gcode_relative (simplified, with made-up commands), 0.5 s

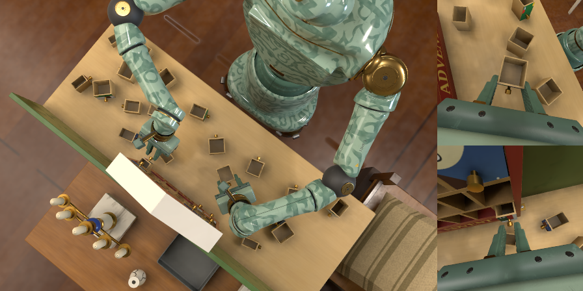R 624 -140 117, 55 0 -83, 0 -100 0, 18. L 547 99 75, -28 -49 -83, -87 50 0, 47. Base. Camera 569 84 1335, -8 -6 -100, -62 79 0

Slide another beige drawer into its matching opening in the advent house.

T1 G91 G1 X-0.8 Y-0.4 Z0.0
T2 G91 G1 X-0.2 Y-0.2 Z7.6 A0.0 B0.0 C0.0 S36.8
